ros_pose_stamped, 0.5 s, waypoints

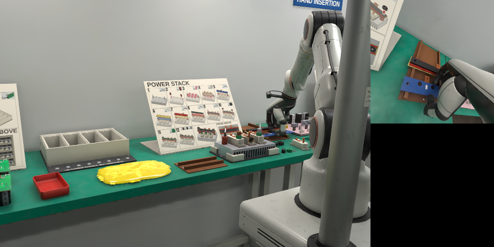R 675 -423 15, -6 -4 -100, 95 -32 -5, 20, tips 23 37 155, 24 95 156, 9 63 96, -14 59 85, -30 58 77. Base. Camera -399 670 398, 85 -48 -22, -49 -87 2
pose: {position: {x: 0.6754, y: -0.4228, z: 0.0151}, orientation: {x: -0.811, y: -0.583, z: 0.037, w: 0.002}}
gripper: {position: 0.0198}
thumb: {thumb_x: 0.0232, thumb_y: 0.0375, thumb_z: 0.1546}
index: {index_x: 0.0240, index_y: 0.0946, index_z: 0.1565}
middle: {middle_x: 0.0091, middle_y: 0.0626, middle_z: 0.0959}
ring: {ring_x: -0.0144, ring_y: 0.0586, ring_z: 0.0846}
little: {little_x: -0.0304, little_y: 0.0579, little_z: 0.0766}
base: {forward: 0.0000, left: 0.0000, turn_left: 0.000}

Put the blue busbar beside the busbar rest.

pose: {position: {x: 0.6737, y: -0.4218, z: 0.0111}, orientation: {x: -0.812, y: -0.583, z: 0.037, w: 0.001}}
gripper: {position: 0.0176}
thumb: {thumb_x: 0.0231, thumb_y: 0.0383, thumb_z: 0.1547}
index: {index_x: 0.0241, index_y: 0.0934, index_z: 0.1561}
middle: {middle_x: 0.0091, middle_y: 0.0624, middle_z: 0.0960}
ring: {ring_x: -0.0139, ring_y: 0.0581, ring_z: 0.0856}
little: {little_x: -0.0295, little_y: 0.0578, little_z: 0.0765}
base: {forward: 0.0001, left: -0.0001, turn_left: 0.000}
